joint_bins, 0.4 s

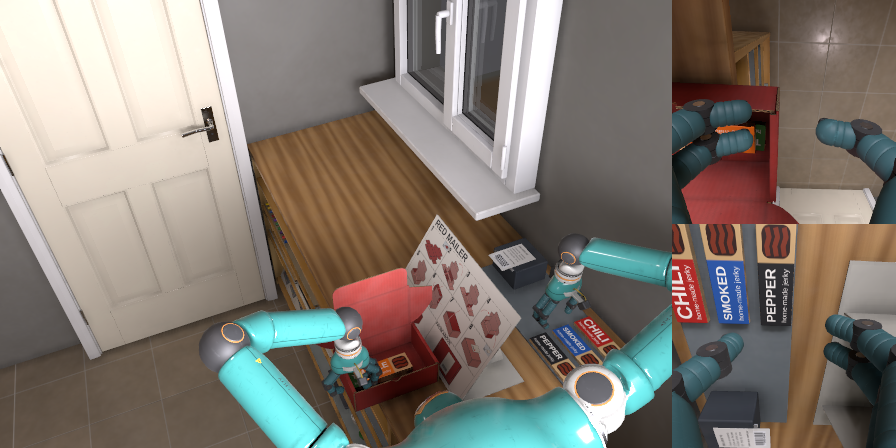R joints 106 103 -101 117 101 -74 -65, 380 -408 173, 7 0 -100, -14 99 -1, 61, tips 0 -40 146, 12 38 146, -12 39 146. L joints 117 58 -108 119 102 -62 -10, 384 129 130, 1 0 -100, -4 100 0, 42, tips 0 30 129, 12 -29 131, -12 -29 131. Torso joints 478. Base. Camera -496 340 1389, 75 -18 -64, -30 -95 -8

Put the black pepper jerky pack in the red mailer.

112 114 101 125 113 160 146 125 128 128 128 128 128 128 128 128 128 128 128 128 128 128 128 128 85 128 128 128 128 128 128 128 128 128 128 128 128 128
